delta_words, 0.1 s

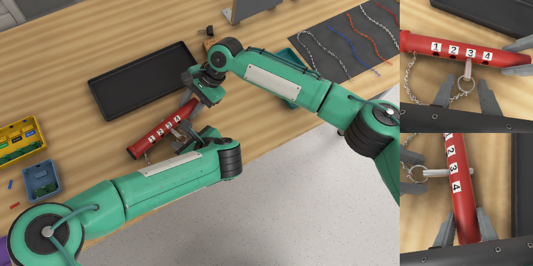R -34 831 444, -46 85 -26, -67 -13 73, 34. L -46 820 342, -48 71 51, 74 1 68, 39. Camera 852, 0 91 40, 100 0 0

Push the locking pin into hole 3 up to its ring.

R right 0 tipaway 0 close 34 L left 1 away 1 close 39
